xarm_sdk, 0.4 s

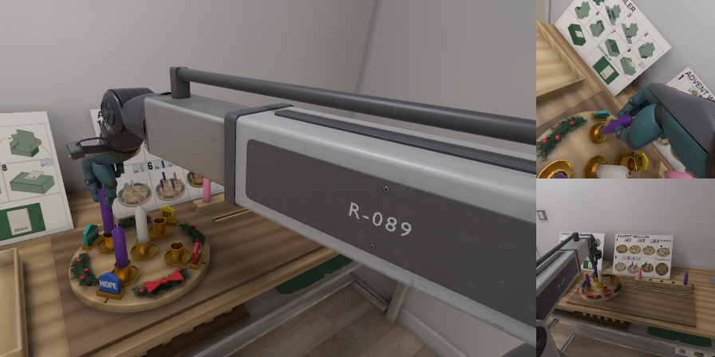R 739 241 163, 1 0 -100, 94 33 0, 14, tips 15 33 121, 24 61 122, 6 62 123, -8 29 64, -17 31 57. Base. Camera 126 280 493, 73 -53 -43, -54 -84 10
arm.set_servo_cartesian([738.9, 240.8, 162.8, 179.7, 0.2, 109.5])
arm.set_gripper_position(126)
arm.move_thumb(15.1, 32.9, 121.5)
arm.move_index(23.8, 61.0, 122.3)
arm.move_middle(6.1, 62.3, 123.1)
arm.move_ring(-7.9, 28.8, 64.2)
arm.move_little(-17.0, 31.0, 56.5)
base.move(0.0, 0.0, 0.0)

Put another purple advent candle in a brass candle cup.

arm.set_servo_cartesian([741.3, 241.7, 155.4, 179.7, 0.2, 109.5])
arm.set_gripper_position(2)
arm.move_thumb(15.9, 42.4, 118.6)
arm.move_index(23.0, 56.9, 121.3)
arm.move_middle(5.8, 57.1, 120.9)
arm.move_ring(-8.2, 29.2, 62.9)
arm.move_little(-16.5, 31.2, 57.5)
base.move(-0.1, -0.1, 0.0)
